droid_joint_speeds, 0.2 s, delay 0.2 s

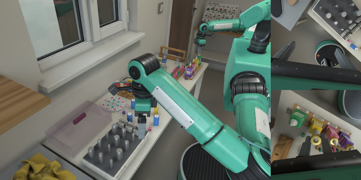R joints 57 108 -57 126 -81 84 -7, 343 -522 147, 1 2 -100, -46 89 1, 27. L joints 165 85 -137 105 -78 115 -140, 420 555 315, 1 2 -100, 35 -94 -1, 110. Torso joints 536. Base. Camera 255 1016 783, 31 -77 -56, -93 -38 0

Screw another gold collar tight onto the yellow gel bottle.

[-0.10, -0.03, -0.17, 0.02, -0.15, -0.23, 0.03, 1.00, 0.00, 0.00, 0.00, 0.00, 0.00, 0.00, 0.00, 0.00, 0.000, 0.000, 0.000, 0.00]
